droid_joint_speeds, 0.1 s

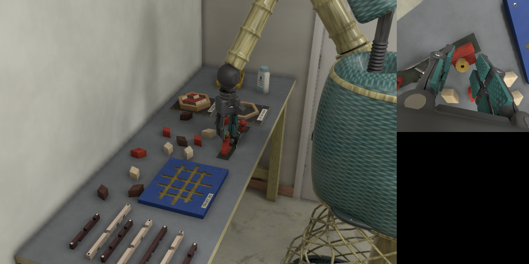R joints 147 7 34 128 -44 -34 105, 529 -5 106, 1 1 -100, 65 76 1, 38. Torso joints 558. Base. Camera -29 1342 957, 39 -77 -51, -90 -45 -1

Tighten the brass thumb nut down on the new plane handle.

[-0.25, 0.33, 0.30, 0.00, -0.52, -0.37, -1.64, 0.66, 0.001, 0.000, 0.000, 0.00]
